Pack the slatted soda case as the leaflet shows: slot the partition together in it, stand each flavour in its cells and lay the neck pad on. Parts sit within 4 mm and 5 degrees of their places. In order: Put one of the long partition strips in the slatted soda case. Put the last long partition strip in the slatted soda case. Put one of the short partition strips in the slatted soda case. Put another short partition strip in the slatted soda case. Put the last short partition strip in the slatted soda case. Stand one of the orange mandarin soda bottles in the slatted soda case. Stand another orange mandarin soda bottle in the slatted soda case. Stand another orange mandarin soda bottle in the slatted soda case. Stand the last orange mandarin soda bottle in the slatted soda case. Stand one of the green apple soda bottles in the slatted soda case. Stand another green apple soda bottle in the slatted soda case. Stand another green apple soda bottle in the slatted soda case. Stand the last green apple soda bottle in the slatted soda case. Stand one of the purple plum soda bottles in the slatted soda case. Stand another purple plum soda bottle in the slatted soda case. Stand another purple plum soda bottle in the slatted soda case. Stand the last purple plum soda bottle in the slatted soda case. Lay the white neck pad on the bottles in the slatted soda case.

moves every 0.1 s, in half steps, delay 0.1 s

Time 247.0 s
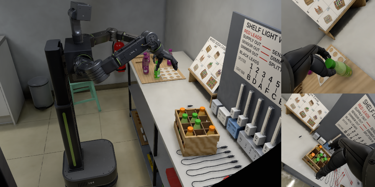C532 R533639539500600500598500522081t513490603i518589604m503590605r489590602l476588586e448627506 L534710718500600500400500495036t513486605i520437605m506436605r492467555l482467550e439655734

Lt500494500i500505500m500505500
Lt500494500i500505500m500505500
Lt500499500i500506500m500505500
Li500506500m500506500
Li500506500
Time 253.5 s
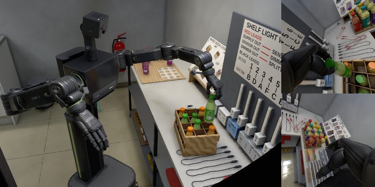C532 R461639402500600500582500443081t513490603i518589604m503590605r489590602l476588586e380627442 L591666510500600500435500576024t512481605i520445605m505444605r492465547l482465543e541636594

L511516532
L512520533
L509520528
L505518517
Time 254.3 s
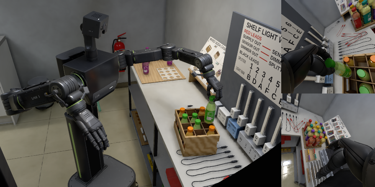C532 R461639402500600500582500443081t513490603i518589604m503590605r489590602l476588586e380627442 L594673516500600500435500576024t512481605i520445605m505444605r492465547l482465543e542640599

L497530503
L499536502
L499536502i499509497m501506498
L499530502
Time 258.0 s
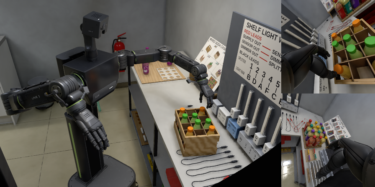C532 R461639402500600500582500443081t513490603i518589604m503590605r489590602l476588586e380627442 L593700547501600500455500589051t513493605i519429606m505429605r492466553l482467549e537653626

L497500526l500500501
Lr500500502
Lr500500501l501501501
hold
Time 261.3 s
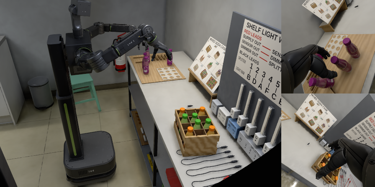C532 R528639571500600500597500524081t513490603i518589604m503590605r489590602l476588586e444627537 L503700768500600500404500527051t513493605i519429606m505429605r492466555l482467550e406653776

L532518479i500501500m500502500
L540534476t500492499i500503499m500504499r500500498l500500498
L531544481t500498500i500502500m500501500r499500500l500499500
L515548491t500497500i500502500m500503500r499500500
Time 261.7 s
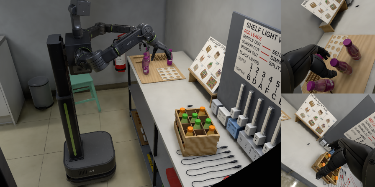C532 R528639571500600500597500524081t513490603i518589604m503590605r489590602l476588586e444627537 L508703765500600500404500527043t513488604i519432605m505432605r492466555l482467549e412655774

L503542497t500502500m500500501r500500501l500500501
L497528500
Lm500499500
L498504499
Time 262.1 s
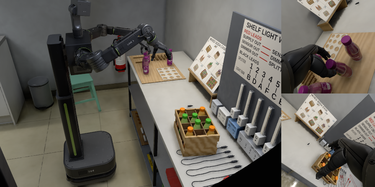C532 R528639571500600500597500524081t513490603i518589604m503590605r489590602l476588586e444627537 L509710764500600500404500527043t513488604i519433605m505433606r492466555l482467550e413658774

hold
hold
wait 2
Lt500495500i500505500m500505500
hold
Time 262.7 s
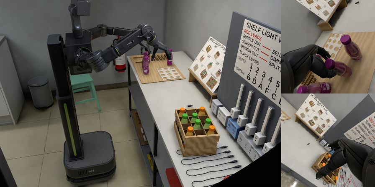C532 R528639571500600500597500524081t513490603i518589604m503590605r489590602l476588586e444627537 L509711764500600500404500527043t513489604i519433606m505433605r492466555l482467550e413658774

Lt500495500i500505500m500505500
Lt500496500i500506500m500506500
Lt500496500i500506500m500505500
Lt500496500i500506500m500506500
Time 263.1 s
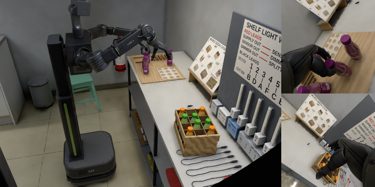C532 R528639571500600500597500524081t513490603i518589604m503590605r489590602l476588586e444627537 L509710764500600500404500527031t513483604i519440606m505440606r492466555l482467550e413658774

Lt500501500i500506500m500506500
Li500506500m500506500
Lt500498499i500502499m500501499
Lt500490499i500502499m500501499r500500499l500500499
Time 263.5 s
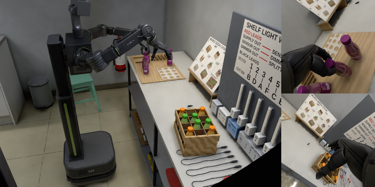C532 R528639571500600500597500524081t513490603i518589604m503590605r489590602l476588586e444627537 L509710764500600500404500527026t513485605i520446606m505446606r492466555l482467550e413658774

Lt501484497i500503498m500502498r500500497l501500498
Lt501484497i499506499m500505498
Li499507498m500507498l501500498
Li499508498r500500498l501500498
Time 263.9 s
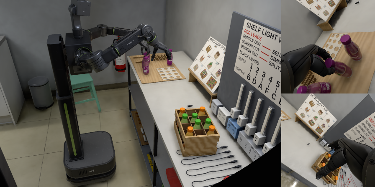C532 R528639571500600500597500524081t513490603i518589604m503590605r489590602l476588586e444627537 L509711764500600500404500527023t513481604i520445606m505444605r492466553l483467548e413658774

Lr500500498
Lr500500498l500500498
hold
Lr500500498l500500498
L498486499
L498466499
L500432497r500499498l500499499
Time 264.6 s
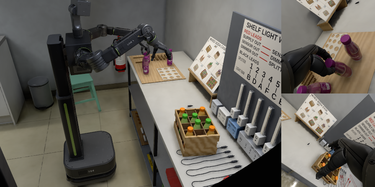C532 R528639571500600500597500524081t513490603i518589604m503590605r489590602l476588586e444627537 L509710764500600500404500527023t513481604i520445605m505444606r492467549l482467545e413657774

L502398494500498500500
Re502500501 L507372488500494500500e511452496
L514362483500492500500e520446491
L523364472500488500500e531446484
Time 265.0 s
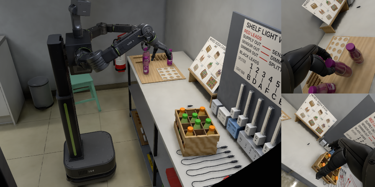C532 R528639571500600500597500524081t513490603i518589604m503590605r489590602l476588586e444627537 L510693763500600500403500525023t513481604i520445605m505445606r492466548l482466544e414650773

L534370461500484500500e547442474
L547386448500478500500
L559406437500472500500
L558432434500472500500
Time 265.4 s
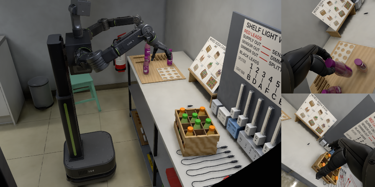C532 R528639571500600500597500524081t513490603i518589604m503590605r489590602l476588586e444627537 L517672756500600500401500516023t513481604i520445605m505445606r492466548l482466544e423641768

L549456442500476500500
L534476458500482497500
hold
hold
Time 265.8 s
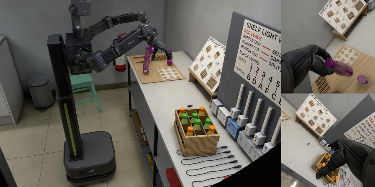C532 R528639571500600500597500524081t513490603i518589604m503590605r489590602l476588586e444627537 L526665747500600500400500502023t513481604i520445605m505445606r492466548l482466544e430637762

L497496500500500500500t502486497m500507497r499499499l500499499
hold
hold
L498498499
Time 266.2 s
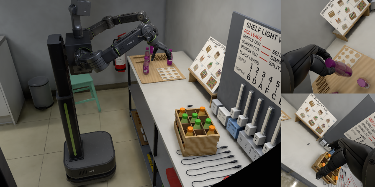C532 R528639571500600500597500524081t513490603i518589604m503590605r489590602l476588586e444627537 L526665747500600500400500501023t514481605i520445605m506445605r491465547l482465543e431637762

hold
B501499498
B504494490
B509488479
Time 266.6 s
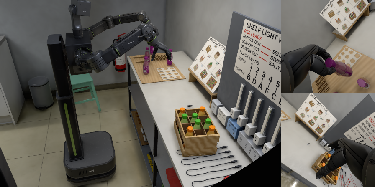C532 R528639571500600500597500524081t513490603i518589604m503590605r489590602l476588586e444627535 L527665746500600500400500502023t514481605i520445605m506445605r491465547l482465543e433637761

B514481468
B518475458
B522468448
B525463439
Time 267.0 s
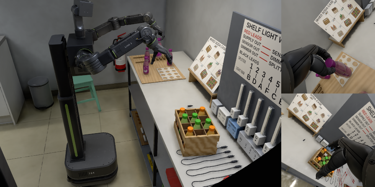C532 R528639549500600500599500514081t513490603i518589604m503590605r489590602l476588586e439627521 L544665724500600499401500512023t514481605i520445605m506445605r491465547l482465543e455637745

B528459432
B530455426
B532452422
B532451419
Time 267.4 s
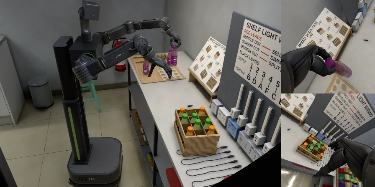C532 R520639507500600500600500493081t513490603i518589604m503590605r489590602l476588586e427627495 L571665674500600499405500532023t514481605i520445605m506445605r491465547l482465543e490637712

B533450418
B533450418
B532452420
B530454424
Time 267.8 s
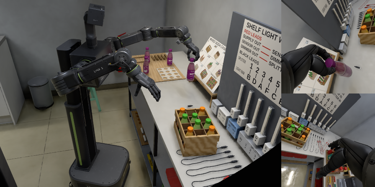C532 R500639459500600500595500470081t513490603i518589604m503590605r489590602l476588586e407627471 L590665610500600500415500553023t514481605i520445605m506445605r491465547l482465543e519637667

B528457429
B526461436
B523467444
B520472453
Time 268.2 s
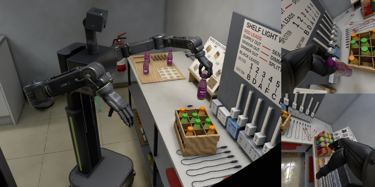C532 R475639424500600501587500452081t513490603i518589604m503590605r489590602l476588586e388627455 L593665554500600500428500569023t514481605i520445605m506445605r491465547l482465543e535637627

B516478463
B511485474
B506492486
hold
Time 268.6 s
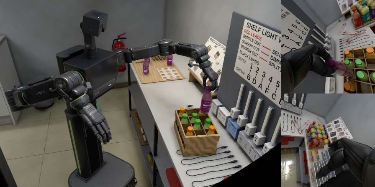C532 R460639409500600501582500443081t513490603i518589604m503590605r489590602l476588586e378627450 L591665526500600500435500576023t514481605i520445605m506445605r491465547l482465543e539637609

hold
hold
hold
hold
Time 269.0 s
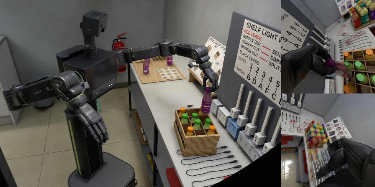C532 R460638410500600500582500443081t513490603i518589604m503590605r489590602l476588586e379627450 L591665527500600500435500576023t514481605i520445605m506445605r491465547l482465543e539637608

hold
hold
hold
hold
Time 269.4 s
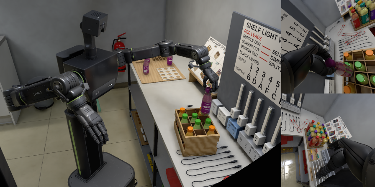C532 R460639409500600500582500443081t513490603i518589604m503590605r489590602l476588586e379627450 L591665526500600500435500576023t514481605i520445605m506445605r491465547l482465543e539637608

hold
hold
L502506510
L508514519
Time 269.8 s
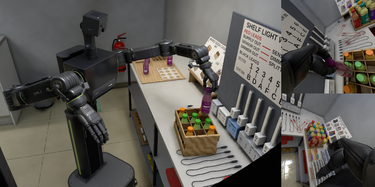C532 R460639409500600500582500443081t513490603i518589604m503590605r489590602l476588586e379627450 L591665526500600500435500576023t514481605i520445605m506445605r491465547l482465543e539637609

L513524526503500500500
L513530528
L509530520
L504526511
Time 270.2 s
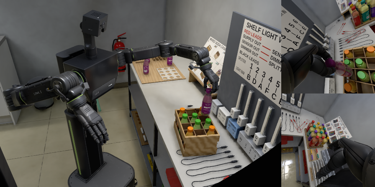C532 R460639409500600500582500443081t513490603i518589604m503590605r489590602l476588586e379627450 L593670530500600501435499576023t514481605i520445605m506445605r491465547l482465543e540640611

L499524504
L497524503
L497532503
L497538503
